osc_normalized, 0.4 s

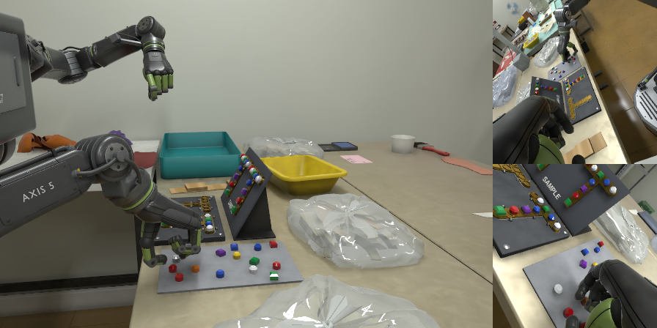R 396 -208 778, 0 0 -100, 89 45 0, 11, tips 17 29 106, 17 65 108, 6 44 74, -10 40 66, -21 39 60. L 342 338 998, 0 0 -100, -17 99 0, 17, tips 17 -25 106, 17 -70 108, 6 -44 74, -10 -40 66, -21 -39 59. Base. Camera 420 -847 1098, 15 96 -23, 99 -15 0

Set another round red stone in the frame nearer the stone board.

[-0.001, -0.006, -0.082, 0.000, 0.000, 0.000, 0.76, 0.000, 0.000, 0.000, 0.000, 0.000, 0.000, 0.000, 0.000, 0.000, 0.000, 0.000, 0.000, 0.000, 0.000, 0.000, 0.000, 0.000, 0.000, 0.000, 0.000, 0.000, 0.64, 0.000, 0.000, 0.000, 0.000, 0.000, 0.000, 0.000, 0.000, 0.000, 0.000, 0.000, 0.000, 0.000, 0.000, 0.000, 0.000, 0.000, 0.000]
